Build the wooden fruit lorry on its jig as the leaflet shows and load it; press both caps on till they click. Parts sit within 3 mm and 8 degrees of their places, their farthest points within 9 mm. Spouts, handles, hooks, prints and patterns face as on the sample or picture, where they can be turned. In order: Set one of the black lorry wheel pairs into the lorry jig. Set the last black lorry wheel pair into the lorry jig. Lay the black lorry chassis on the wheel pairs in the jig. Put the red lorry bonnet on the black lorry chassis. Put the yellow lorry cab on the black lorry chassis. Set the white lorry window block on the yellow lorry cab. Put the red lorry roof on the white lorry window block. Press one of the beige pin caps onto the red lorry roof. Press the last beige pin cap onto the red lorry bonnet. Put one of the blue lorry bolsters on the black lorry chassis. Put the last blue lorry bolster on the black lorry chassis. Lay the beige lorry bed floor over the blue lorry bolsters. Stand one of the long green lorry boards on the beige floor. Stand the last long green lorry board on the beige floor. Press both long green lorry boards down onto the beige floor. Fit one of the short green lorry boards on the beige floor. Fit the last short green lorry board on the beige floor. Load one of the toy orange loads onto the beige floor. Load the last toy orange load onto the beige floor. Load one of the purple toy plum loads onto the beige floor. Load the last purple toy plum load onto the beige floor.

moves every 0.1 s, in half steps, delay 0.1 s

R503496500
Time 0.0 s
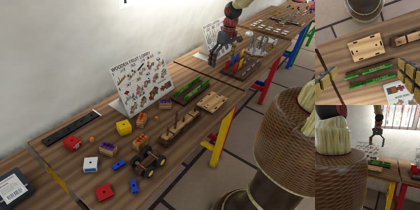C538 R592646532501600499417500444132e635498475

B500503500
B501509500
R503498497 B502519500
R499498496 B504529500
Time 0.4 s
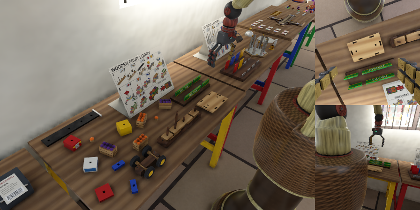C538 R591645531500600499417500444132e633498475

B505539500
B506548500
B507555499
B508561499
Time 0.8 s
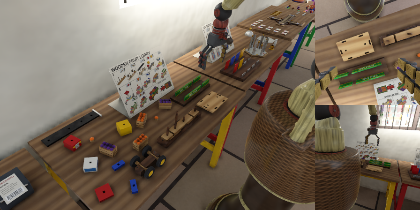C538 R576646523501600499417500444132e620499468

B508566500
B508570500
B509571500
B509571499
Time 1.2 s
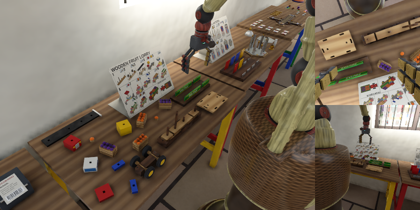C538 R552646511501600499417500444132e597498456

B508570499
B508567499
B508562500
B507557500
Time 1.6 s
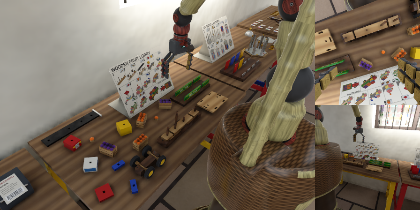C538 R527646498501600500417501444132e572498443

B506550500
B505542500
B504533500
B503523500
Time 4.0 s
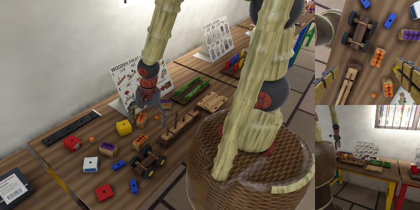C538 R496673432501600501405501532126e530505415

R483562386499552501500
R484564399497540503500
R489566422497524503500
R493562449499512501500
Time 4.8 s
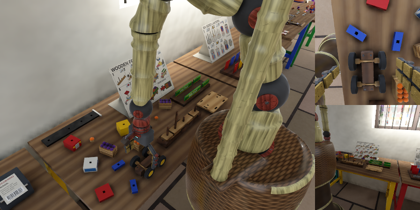C538 R492696406501600500423501563126e508523402

hold
hold
R501498499
hold
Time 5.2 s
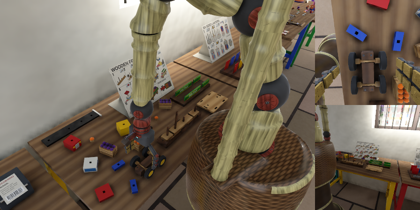C538 R492696406500600500423500563126e508523402

hold
R504494499
hold
hold
hold
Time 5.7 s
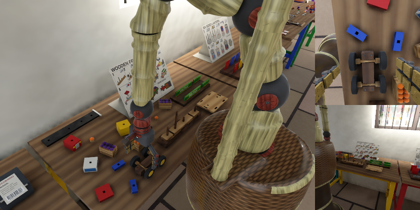C538 R492696405500600500423500563126e508523402

R503508503
R504520504
R507538504500502500500
R506548503
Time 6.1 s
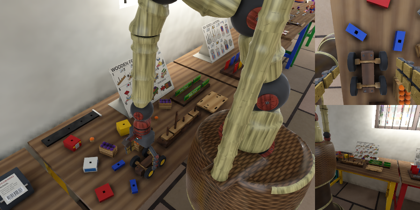C538 R492699406501600500423501563126e507525403

R504546502
R503532500500500503470
R503514500
R504504499
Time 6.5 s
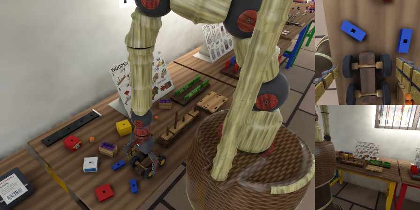C538 R493707406500600500423500564126e502533404

hold
hold
hold
hold
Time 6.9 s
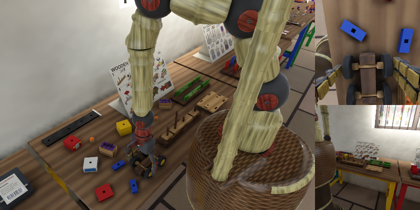C538 R493708406500600500423500564112e502534404

hold
hold
hold
R503488500500500500500
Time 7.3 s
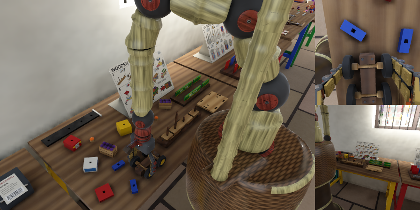C538 R493708406500600500423500564103e502534404

R503476500500500500490
R501454499
R501434499
R501410499
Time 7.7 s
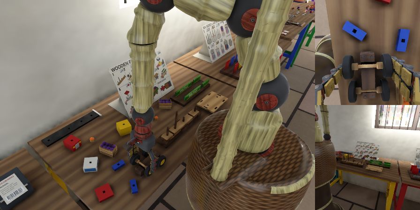C538 R493702406500600500423500564103e504530404

R503400500
R503406500
R503420500
R503444500
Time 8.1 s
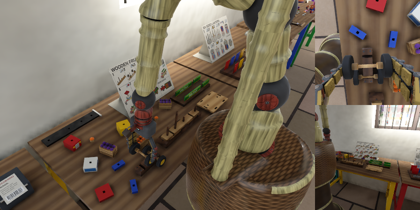C538 R493684406499600500423499564103e516514401

R500464500
R501482499
hold
hold
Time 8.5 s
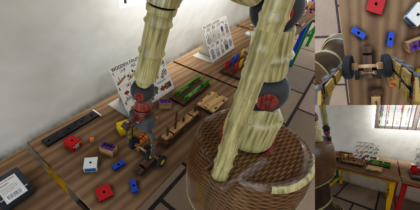C538 R493678406500600500423500564103e522508399

hold
R503490500
R503480500
R503462500
R504444499
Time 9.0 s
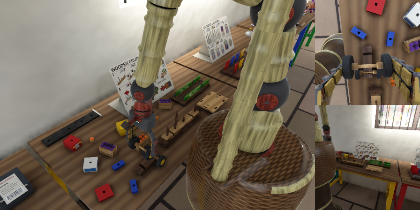C538 R493676406500600500423500564103e523507399

R503424500
R503410500
R503402500
R503404500
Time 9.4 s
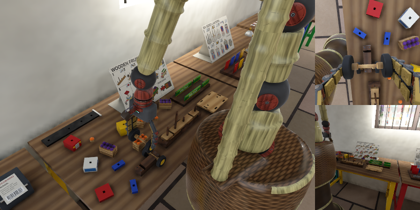C538 R493663406499600500423499564103e535498397

R503416500
R501432499
R501454499
R501472499
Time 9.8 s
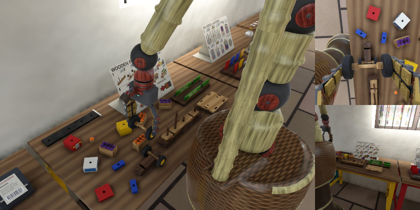C538 R493646406499600500423499564103e550490393

R503486500
hold
hold
hold
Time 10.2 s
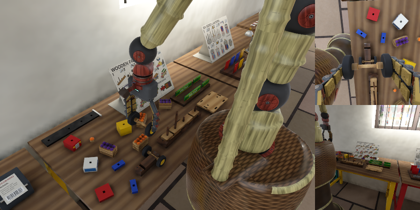C538 R493643406500600500423500564103e552488392

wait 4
R507496499499498499500
R511496497499494496500
R518496496499490493500
R524496494497484491500
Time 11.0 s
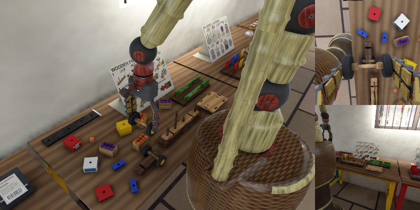C538 R494643406501600499422501563103e552488393

R533496491496480490500
R537494490495476486500
R543494490493472484500
R541492488492472483500
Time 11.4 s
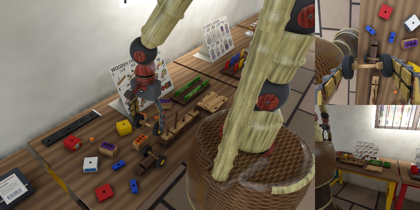C538 R499642405509600498415509552103e552488392

R543492490492472483500
R540492490492474486500
R536492491493476487500
R530492491493482490500
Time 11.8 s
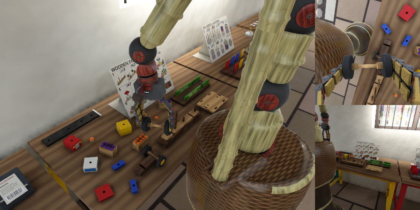C538 R507641403520598495408521533103e552488393

R521492494496486493500
R514494498496492496500
R507496499
hold
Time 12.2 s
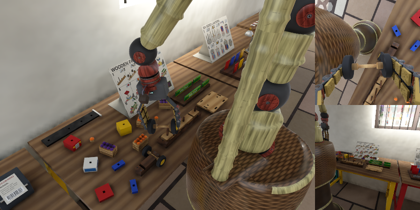C538 R511641401526596494406527522103e552488392

hold
R506502506
R508510517
R513524537501504501500
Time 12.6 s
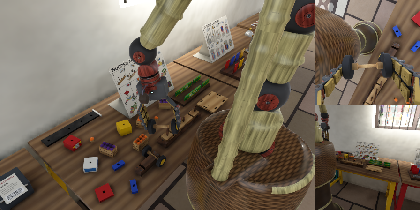C538 R511641402527596494406527522103e551488393

R516536554504508504500
R523552574507512507500
R529566588510516510500
R531574600510522513500
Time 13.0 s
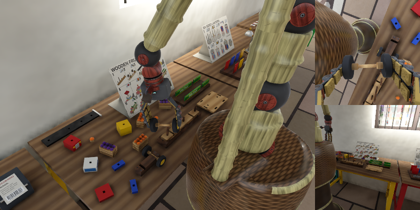C538 R514648412524597494407525527103e547491398

R531576606511526514500
R532578607511526514500
R532578607511526514500
R531582603511526514500
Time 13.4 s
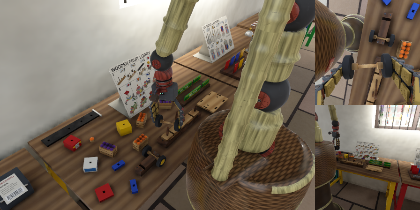C538 R519664432514599495411515543103e541499414

R530586598511526514500
R526594583510524513500
R521598566508520512500
R516592543505512509500
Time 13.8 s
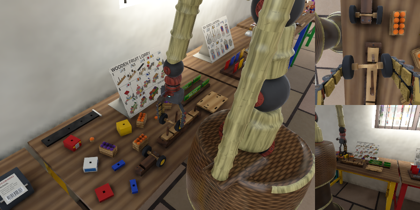C538 R524682452504600498420505559103e539512434

R509576524504506504500
R505552511
R503532503
R501512499
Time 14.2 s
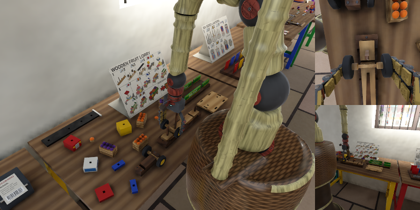C538 R526699458501600500423501564103e535526446

R503502497
Re488500519
Re485500522
Re487500521
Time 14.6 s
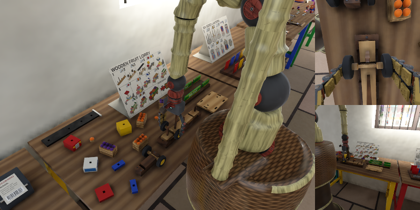C538 R526701458501600500423500564103e536528446

Re488500517
Re488500517
Re488500517
R501496499
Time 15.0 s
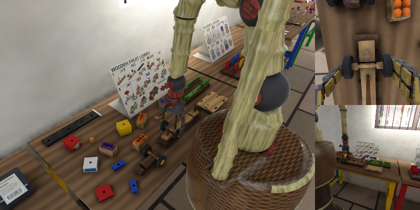C538 R526701458501600500423500564103e535528446

Re484500521
R501496499e485498522
R503498497
Re487500518
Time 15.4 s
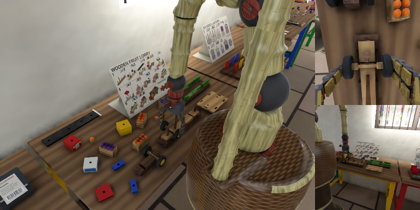C538 R526701458501600500423500564103e535528446

hold
R504500499
R503504500
R503506500
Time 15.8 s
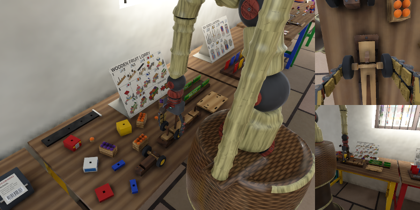C538 R526701458501600500423500564103e535528446

R501508499
R501508499500500503500
R503508497
R504508499
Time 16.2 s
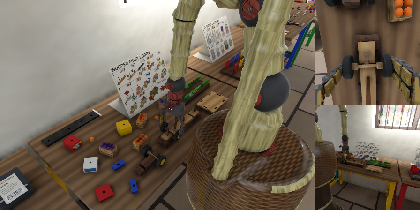C538 R526703458500600500423500564103e534530447

R503508500
R503508500
R503508497
R503508497
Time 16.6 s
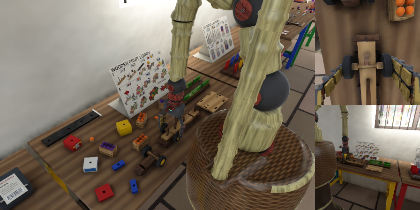C538 R526705458500600500423500564103e533532450

R501508499
R503506500
hold
hold
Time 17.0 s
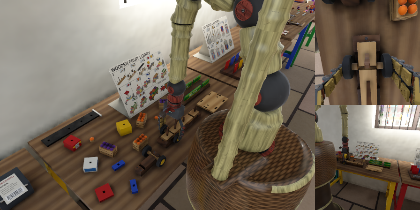C538 R526707458500600500423500564103e532534450

hold
hold
hold
R503498500
hold
hold
R503498500500500500511
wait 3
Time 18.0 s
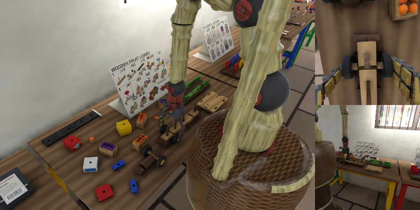C538 R526707458500600500423500564104e532534450

hold
hold
R501494499
R501484499
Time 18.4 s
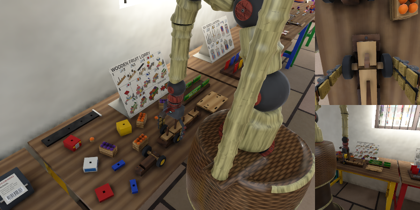C538 R526707458500600500423500564114e533534450

R504470499500500500512
R503452497
R496444487
R484444468
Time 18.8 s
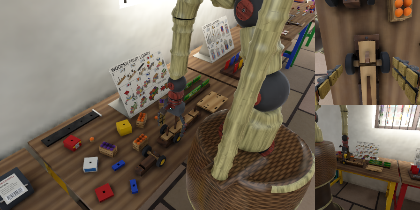C538 R526701458500600500423500564114e533529449

R470456443
R457470420
R452484405
R449492402
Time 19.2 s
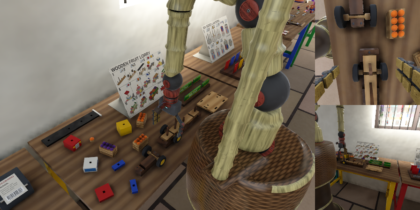C538 R519693446500600500423500564126e529520439

R452498405
R454504411
R462510425
R472516444
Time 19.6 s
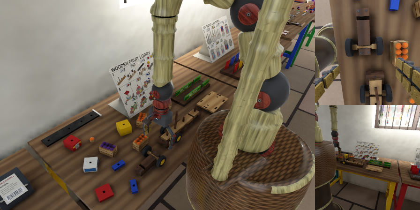C538 R509693428500600501423500564126e517519425

R481518466
R493520484
R500514497
R503506500
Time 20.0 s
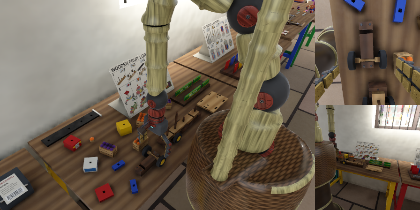C538 R505697422500600500423500564126e511523419

Re560510473
Re559510472
Re557510473
hold
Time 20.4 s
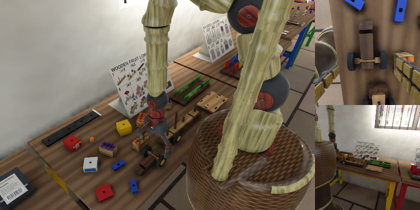C538 R505698422500600500423500564126e511524419

hold
R503506500
R503516500
R504532499
R503540500
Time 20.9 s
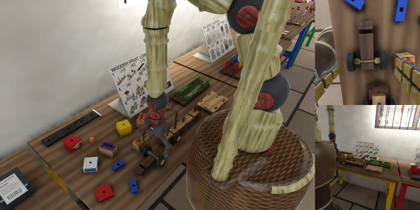C538 R505700422500600500423500564126e510526420

R504536499
R503524500500500500470
R504510499
R501504499
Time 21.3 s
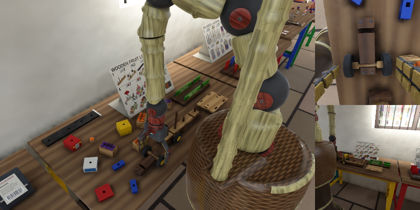C538 R506707422501600500423501564126e506533421

hold
hold
hold
hold
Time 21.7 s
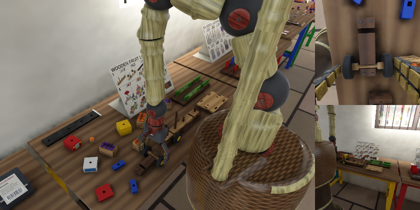C538 R506708421500600500423500564116e505534421

hold
hold
hold
R503488500
